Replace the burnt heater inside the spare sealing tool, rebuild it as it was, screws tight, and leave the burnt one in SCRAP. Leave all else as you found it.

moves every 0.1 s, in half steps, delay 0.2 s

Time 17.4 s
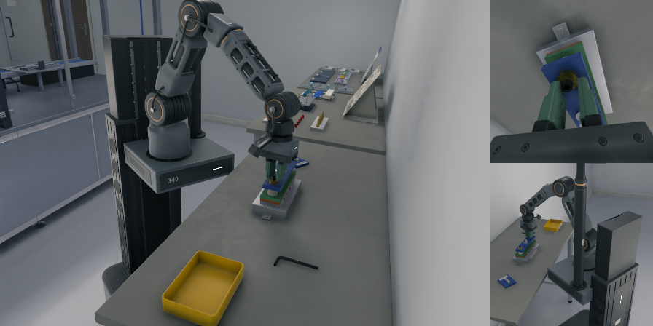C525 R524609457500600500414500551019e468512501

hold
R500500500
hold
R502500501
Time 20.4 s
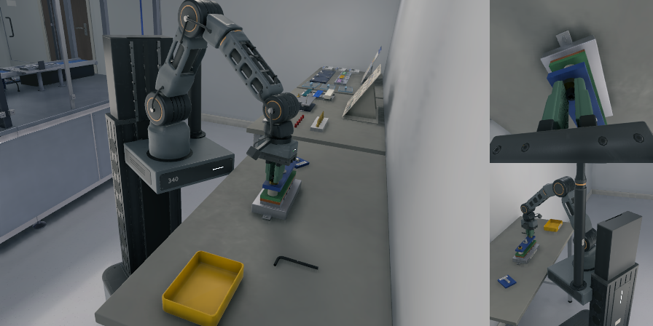C525 R523609455500600500410500544012e468512500

R500500500499400502500
R500500500499398502500
R500500500499398502500
R500500500499400502500
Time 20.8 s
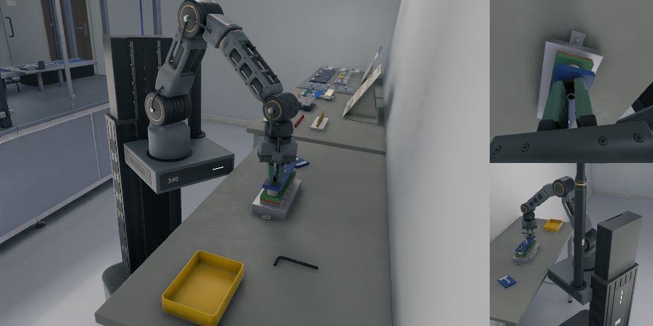C525 R522609455500600500404500472012e468512500

R500500500499400502500
R500500500499398502500
R500500500499398502500
R500500500500400500500
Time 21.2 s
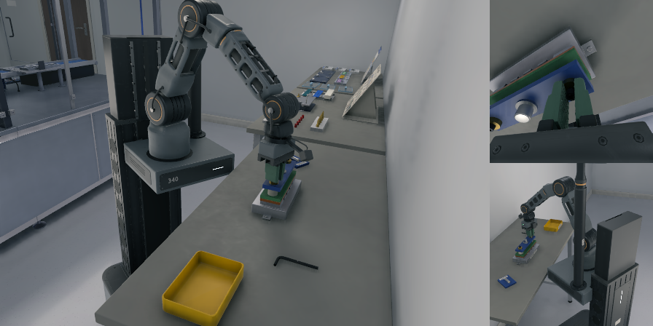C525 R522609455500600500452500412012e468512500

R500498500500406500510
R500498500500444500507
R500500500500480500500
hold
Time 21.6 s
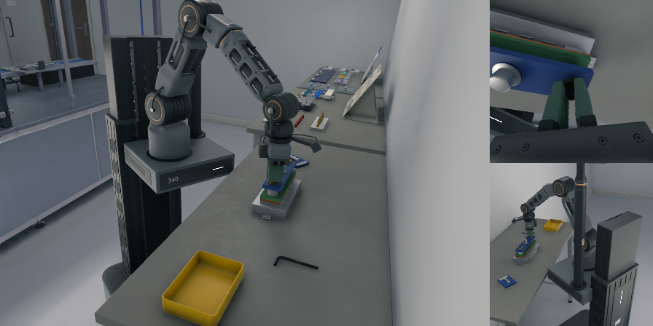C525 R522609455500600500521500402012e468512500

hold
hold
hold
hold
R500478500500502500500
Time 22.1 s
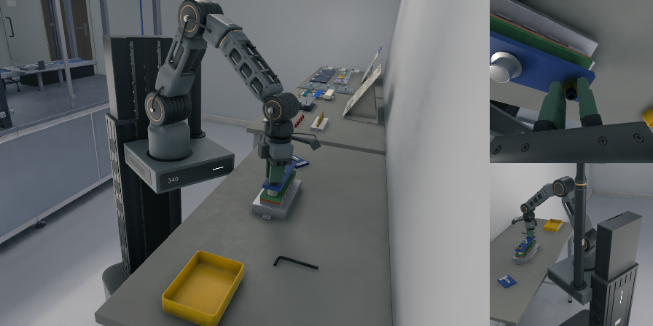C525 R522609455500600500525500403019e468512500

R500460504500508500500
R505458518500534500500
R512466532500562500500
R515478540500588500500
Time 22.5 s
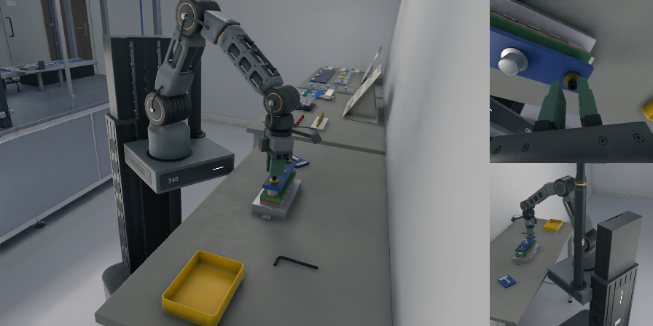C525 R523602457500600500513500401019e466510502

R515492540501604498500
R514498535501612498500
R513500535501614498500
R511500534501614498500
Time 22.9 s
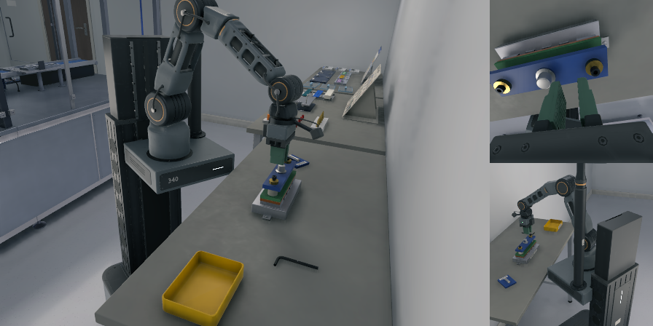C525 R526600465500600499441500419019e465509507

R510500531503614499500
R511502529503612499500
R511502529501614498500
R511502529500614500500
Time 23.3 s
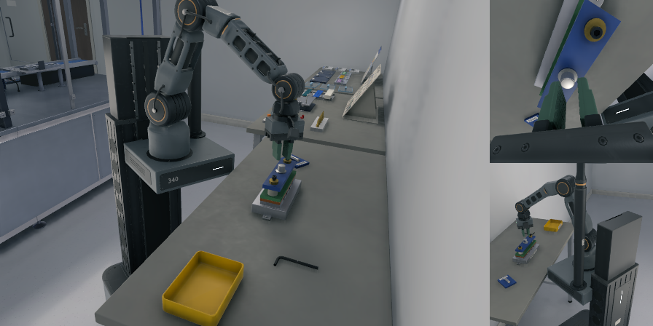C525 R529600472500600500400500493019e465508509

R510502531500614500500
R512504532501614498500
R512502536501612498500
R514502542501612498500
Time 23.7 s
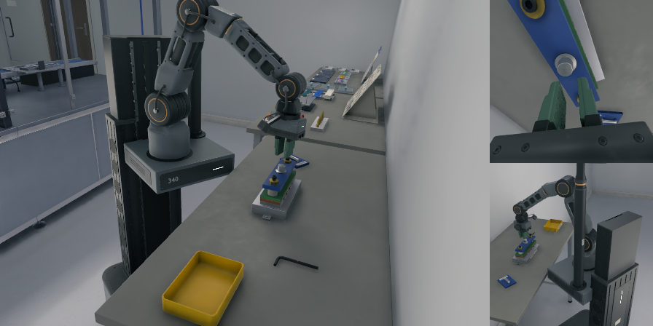C525 R531600479500600499431500572019e465508511

R517502545501604498500
R517500545501578498500
R514498537501546498500
R506498520502520501500
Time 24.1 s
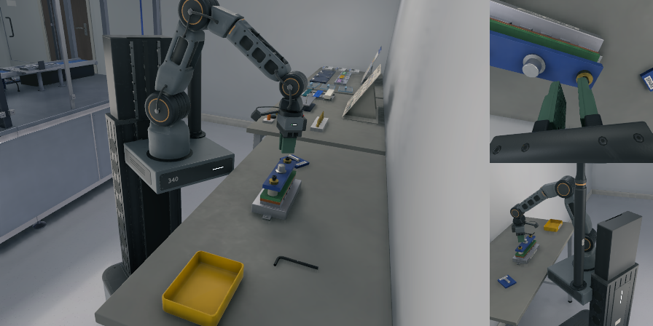C525 R535601489500600499499501600019e466508514

R501500507
R500500500500500500500
R500500500
hold
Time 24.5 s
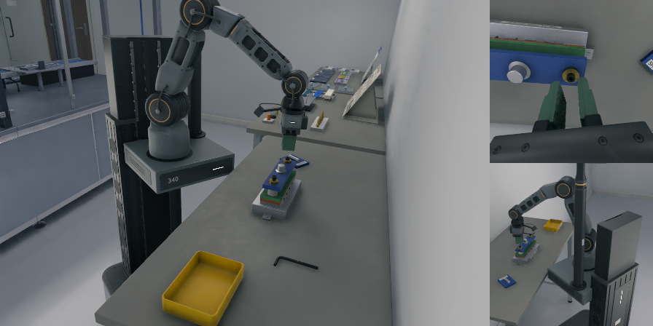C525 R536600491500600500508500600019e466508515

R501504498
R501518498
R503532497
R503536499
R500532500
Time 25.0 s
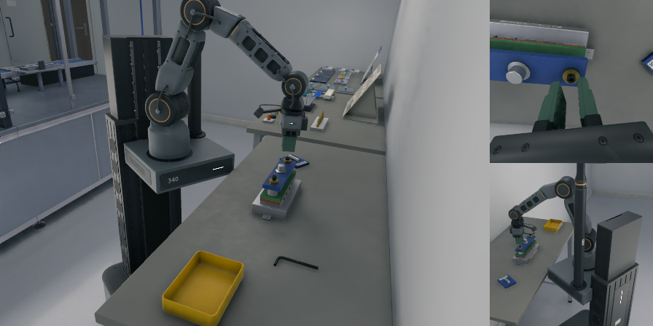C525 R536603491500600500508500600019e469509514

R500522500
R501510498501500498481
hold
hold
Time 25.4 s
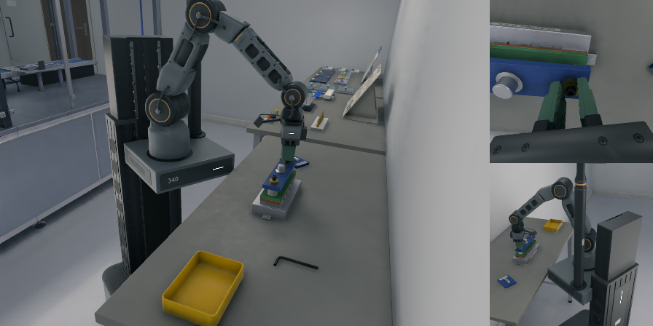C525 R536609491500600500508500600019e471510513

hold
R500500500500494500500
R500498500500460500500
R500498500499422502500
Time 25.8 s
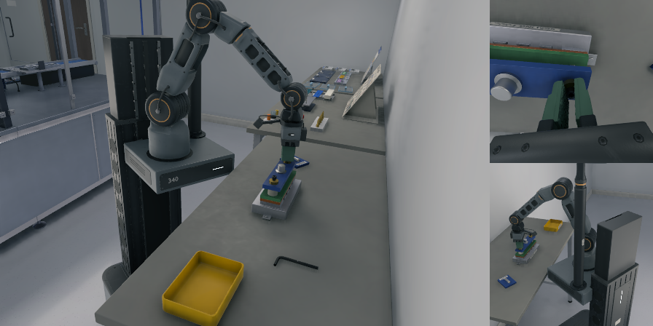C525 R536609491500600500507500600012e471510513

R500498500499406502500
R500498500500404500500
R500498500500404500500
R500498500498404499500
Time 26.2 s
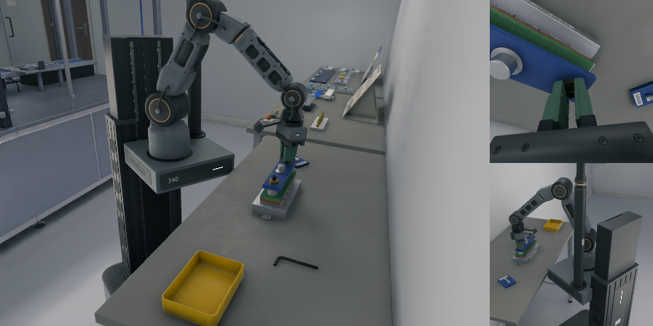C525 R536609491500600500451500587012e471510513

R500498500498404499500
R500498500500410500510
R499498502500446500507
R499498502500482500500
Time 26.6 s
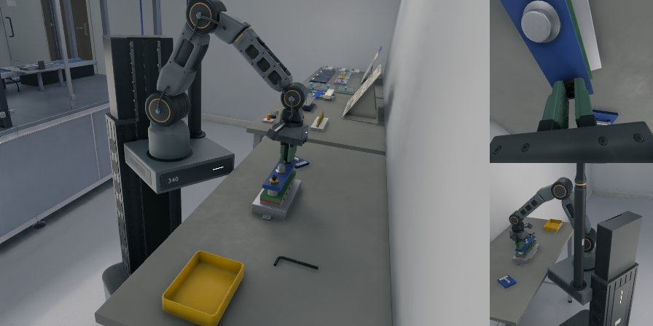C525 R536609491500600500405500532012e471510513

hold
hold
R500500500
hold
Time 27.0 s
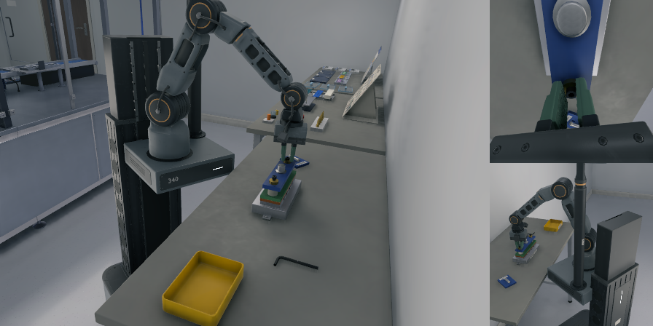C525 R536609491500600500401500516019e471510513

hold
hold
R501500512
R504500524
R511500518
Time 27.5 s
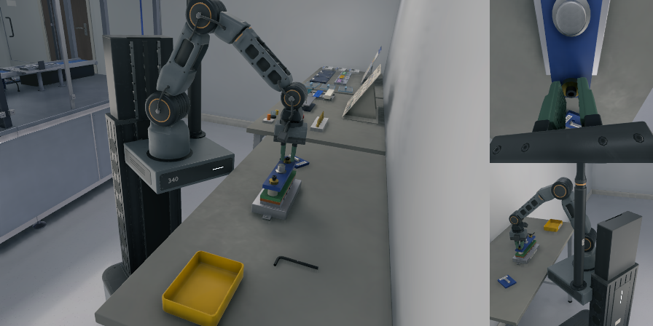C525 R536609492500600500401500517019e471510513

R515500500
R508500484
R505500471
R503500464
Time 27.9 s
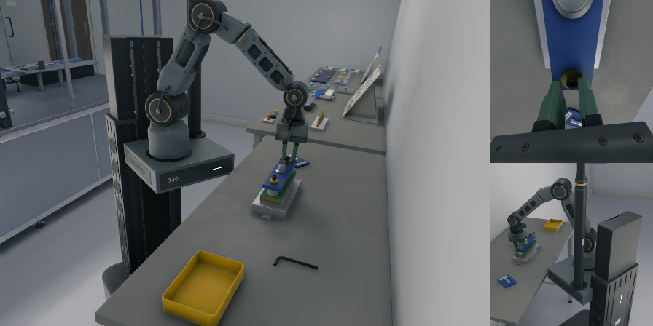C525 R538609494499600501401499517020e472511514

R501500465
R490500480
R478500496
R480500515
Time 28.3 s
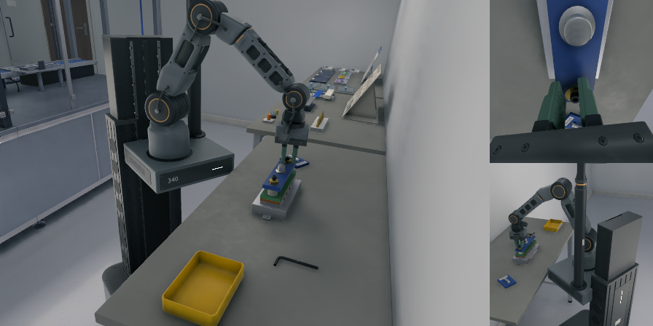C525 R536609488500600501401500517019e471511512

R492498527
R495500535
R497500534
R509500519
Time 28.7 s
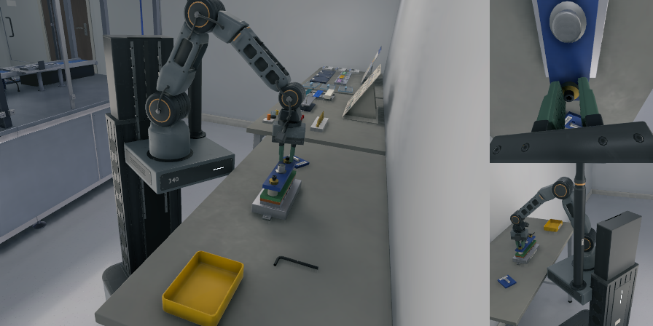C525 R536609492501600500401501517020e469509514

R521500503
R517500486
R506502474
R503500464
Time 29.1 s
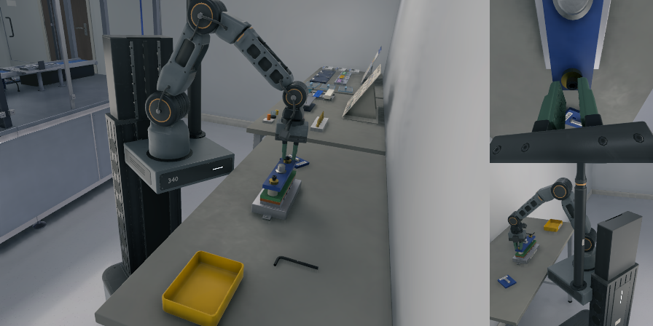C525 R538609494499600500401499517020e472511514

R501500465
R490500480
R478500496
R480500515
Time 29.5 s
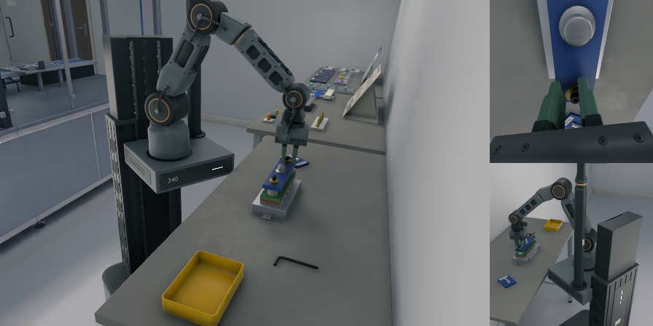C525 R536609488500600501401500517019e471510512

R492500527
R495500535
R497500536
R509500519
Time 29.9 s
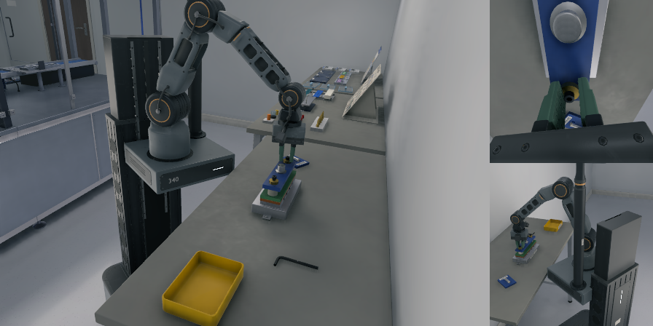C525 R536609492501600500401501517020e469509514

R521502503
R517500486
R506500474
R503500464
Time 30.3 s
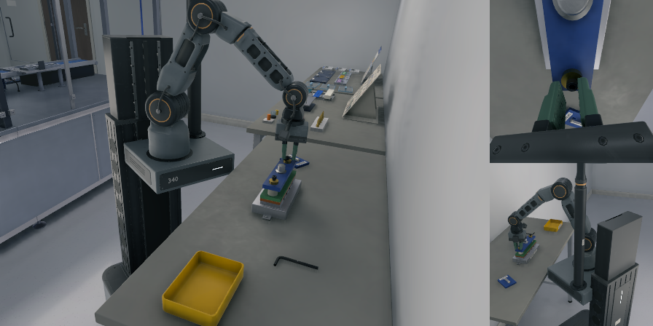C525 R538609493499600500401499517020e472511514

R501500465
R489500482
R477500498
R480500515
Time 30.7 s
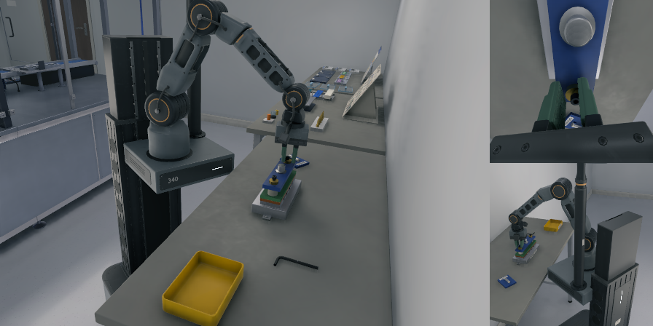C525 R536609488500600501401500517019e471510512

R492500527
R495500535
R497500534
R509500519
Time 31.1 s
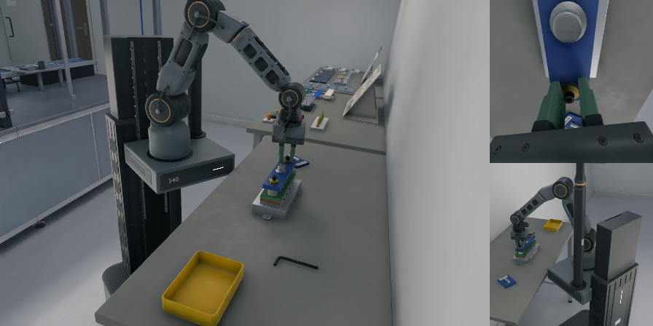C525 R536609492501600500401501517020e469509514

R520502505
R517500486
R506500474
R503500464
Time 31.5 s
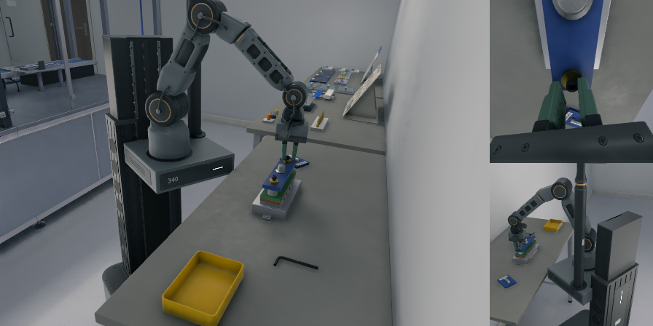C525 R538609494499600500401499517020e472511514

R503500466
R497500479
R492500494
R494500513
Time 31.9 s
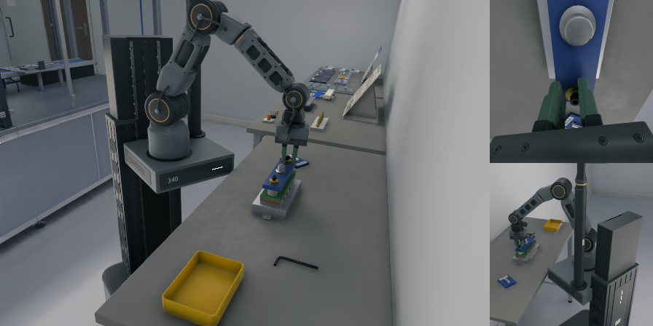C525 R537609488500600501401499517019e472511512

R500498524
R502500519
hold
hold
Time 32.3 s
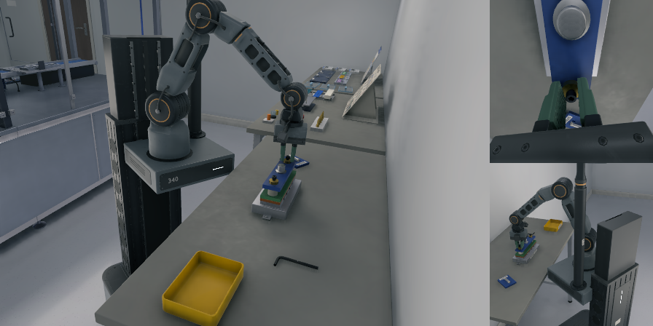C525 R536609491500600500401500517019e471510513

hold
R500500500500500500481
hold
hold
hold
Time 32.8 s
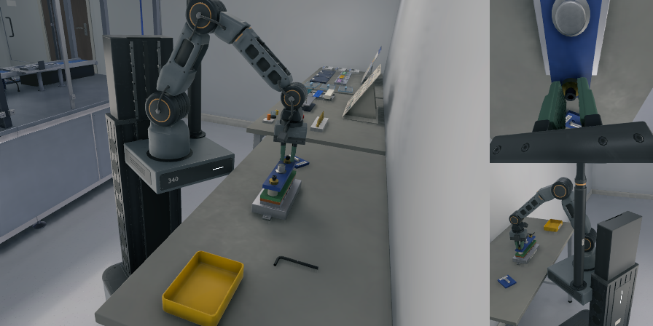C525 R536609491500600500401500517019e471510513

hold
hold
R498500499500492500500
R498500499500454500500
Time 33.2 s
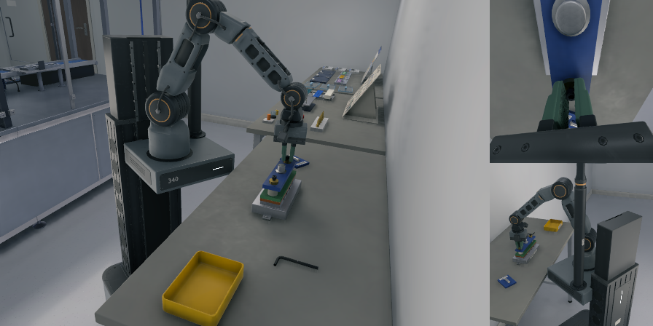C525 R536609491500600500401500517012e471510513

R498498499499414502500
R498498499497400501500
R500500500498396499500
R500500500499394502500
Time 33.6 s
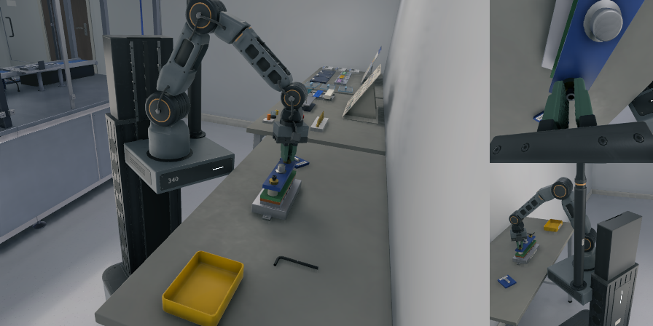C525 R536609491500600500407500463012e471510513

R500500500499404502510
R500500500500440500507
hold
hold
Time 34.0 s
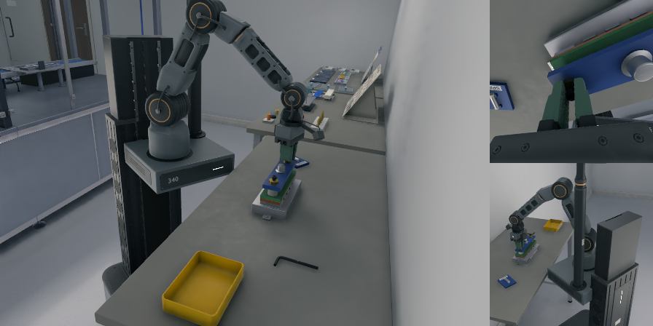C525 R536609491500600500450500413013e471510513

R500500500500500500500
hold
hold
hold
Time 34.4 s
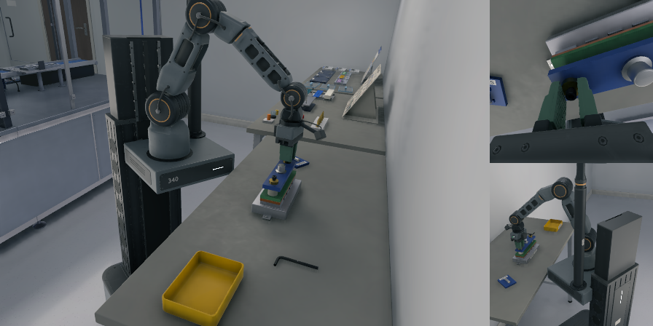C525 R536609491500600500451500413019e471510513

hold
R501482498
R500466496500506500540
R493464486500524500540
R488472473500546500540
R486484463500570500540
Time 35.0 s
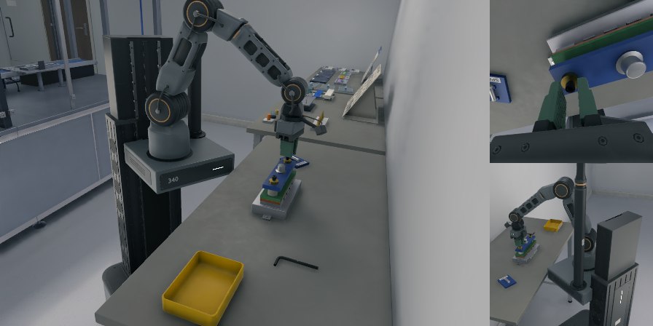C525 R536604490500600500444500417023e468509514

R485494460500586500534
R487502461500592500500
R486508463500592500500
R486516463501592498500
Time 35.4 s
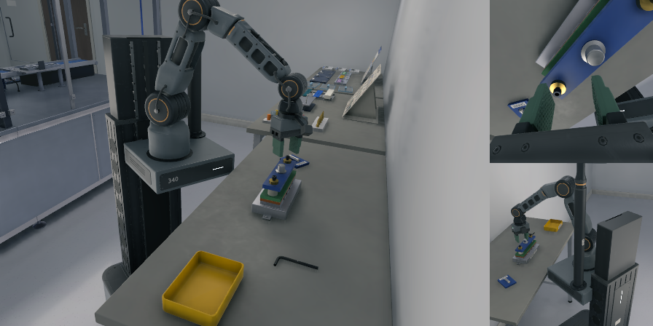C525 R533602481500600500406500465059e466508511

R487522465501586498500
R488534473500566500500
R493544481500542500500
R497542492500520500500
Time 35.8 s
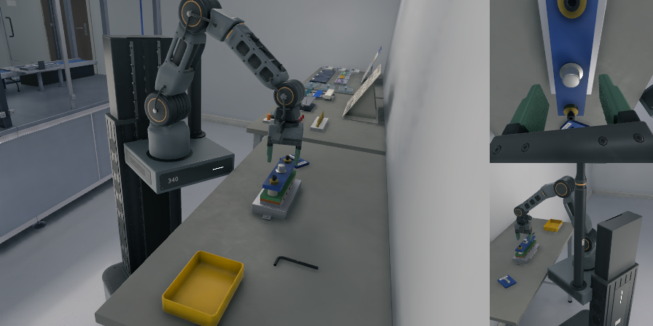C525 R530607474500600500404500526066e468510508

R499532497500504500460
R500516500500500500460
R500506500500500500460
R500500500
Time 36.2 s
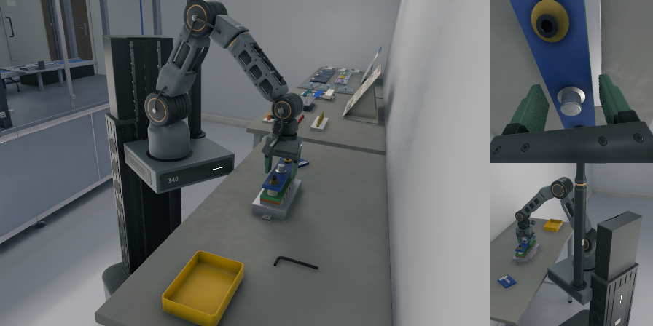C525 R529614473500600500406500535066e471512506

R500498500500500500460
R500498500500500500460
R500500500498500499490
R500500500498500499490
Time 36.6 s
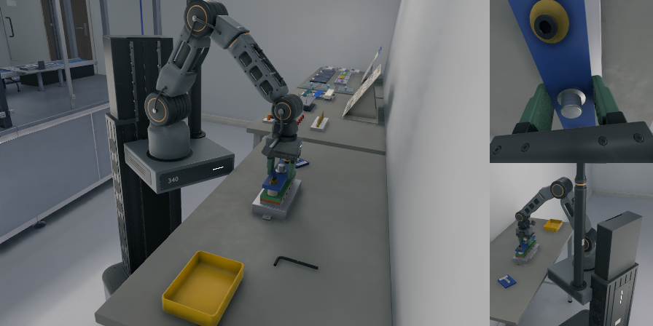C525 R529614473500600500406500535050e471512506

R500498500500500500490
R500488500
R500480500
R500482500
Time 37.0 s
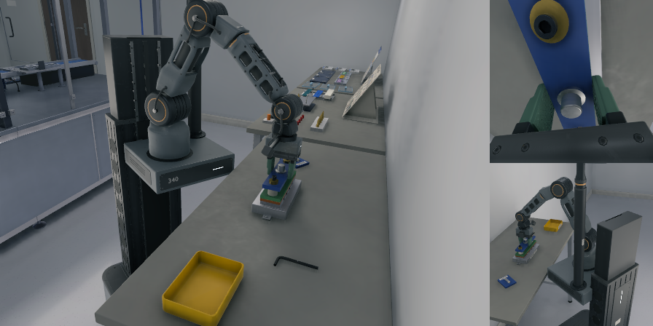C525 R529614473500600500406500535050e471512506

hold
R500494500
hold
hold
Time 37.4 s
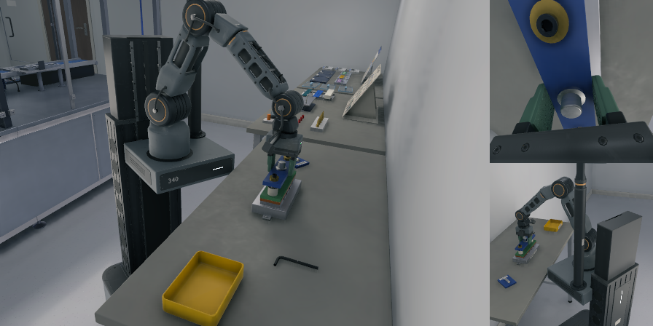C525 R529611473500600500406500535050e470511506

hold
R500482500
R505468498
R524474491
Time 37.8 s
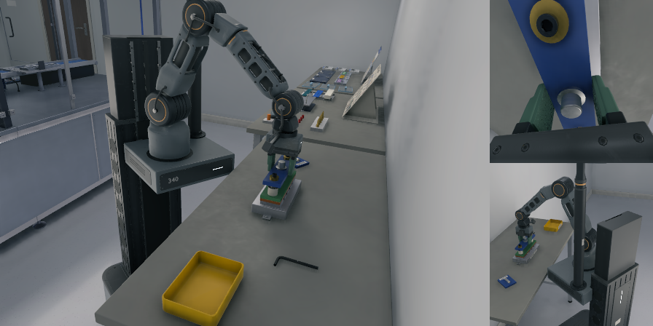C525 R529610473500600500406500535050e469511507

R545490483
R568512477
R584530471
R585550469
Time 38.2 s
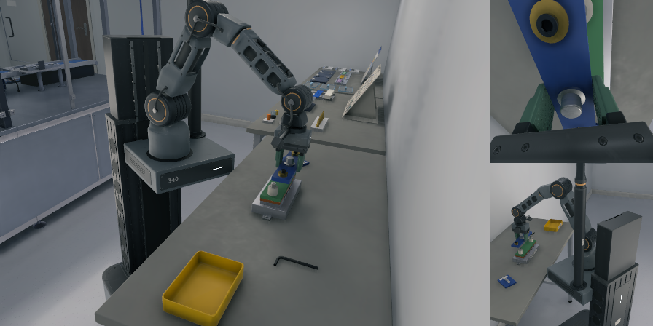C525 R539608469500600500406500535050e476514504

R580564471
R561570478
R540568485
R519554493
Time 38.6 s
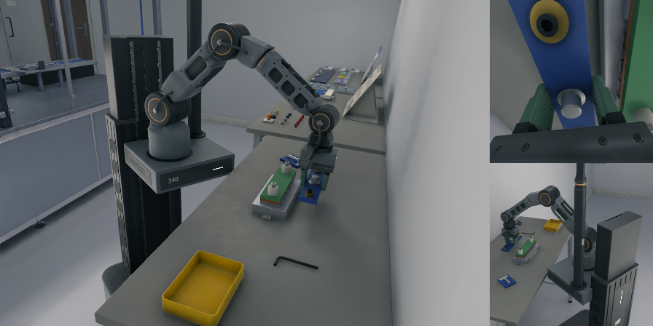C525 R556622463499600500406499535050e491529497

R505538498
R500524500
R498516499
R498510499
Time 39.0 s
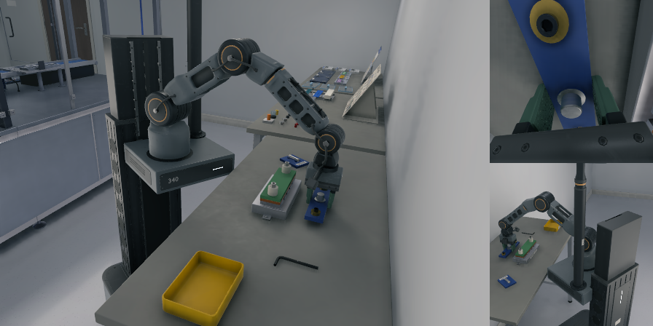C525 R559632462500600500406500535050e496535495

R499504502
R499500502
R500502500500500500514
hold
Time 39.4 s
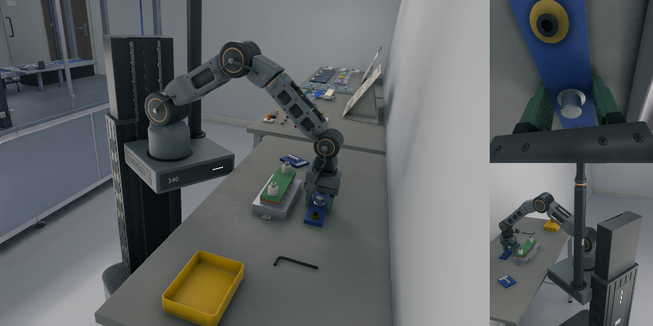C525 R558634462500600500406500535050e496536495

hold
hold
hold
hold
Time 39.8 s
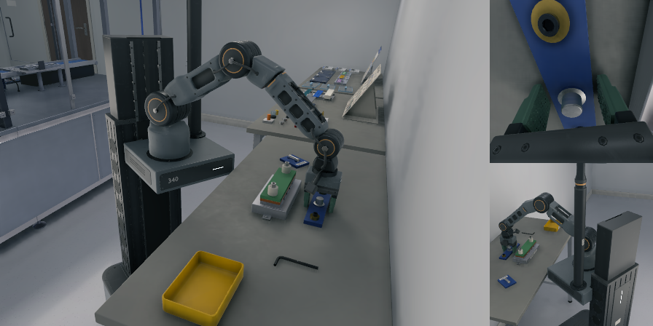C525 R558634462500600500406500535064e497536494

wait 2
R500482500
R497462501500500500510
R487444505
R473438510
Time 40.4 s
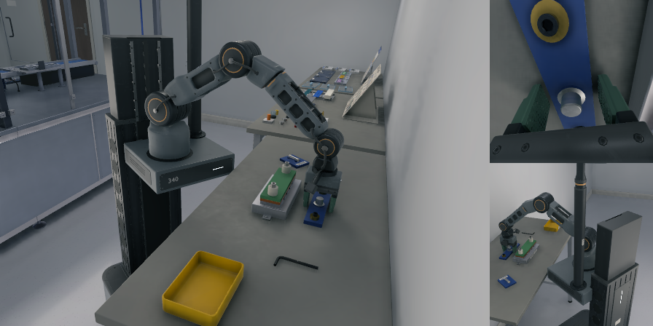C525 R558631462500600500406500535064e495534495

R444438520
R416444529
R403458532
R405476533
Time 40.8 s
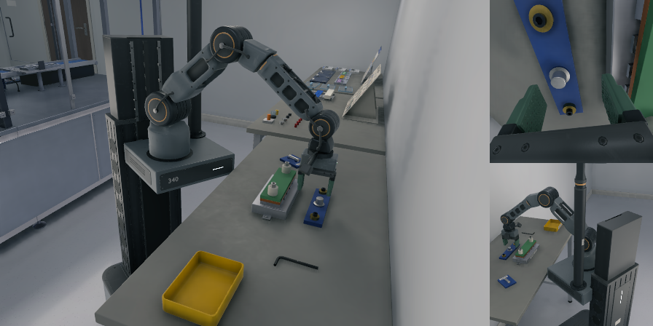C525 R549618466500600500406500535074e484521500

R426498527
R451514519
R476532509
R493542501
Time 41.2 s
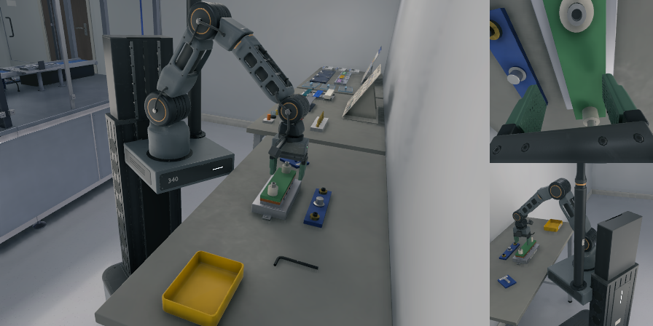C525 R531614472501600500406501535074e472512505

R498542499
R500532500500500500460
R500516500500500500460
R500506500500500500460
